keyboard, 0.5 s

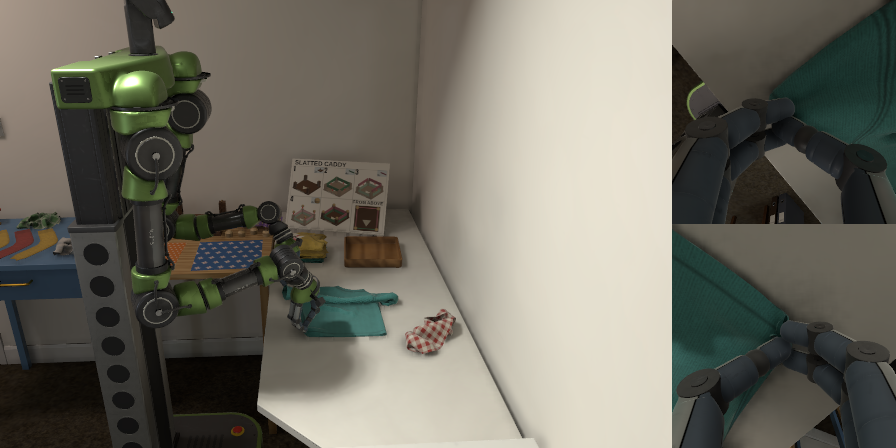R -96 884 1373, -6 100 0, -74 -4 -68, 0, tips 0 -4 141, 12 6 145, -12 5 144. L -166 867 1611, -5 100 0, 84 4 -54, 0, tips 0 0 140, 12 -1 143, -12 -2 143. Base. Camera 914, 0 38 92, 100 0 0

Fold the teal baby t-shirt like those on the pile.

R> a5 f5 s1 k3 j1 thumb 0 -12 8 index 0 9 5 middle 0 11 6 L> a9 f14 w1 i3 j2 thumb 0 12 7 index 0 -10 5 middle 0 -10 6
